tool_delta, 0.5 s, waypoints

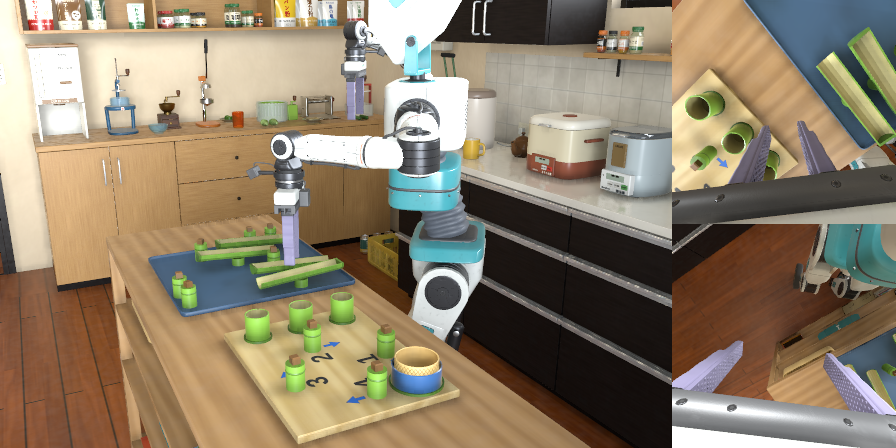R 61 282 2172, 0 100 0, -23 0 -97, 128. L -109 513 1436, 0 100 -1, 11 1 99, 42. Base. Camera 656, 0 29 96, 100 1 0

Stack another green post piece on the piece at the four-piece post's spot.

R500500500 L569686517499500496500 B500500500
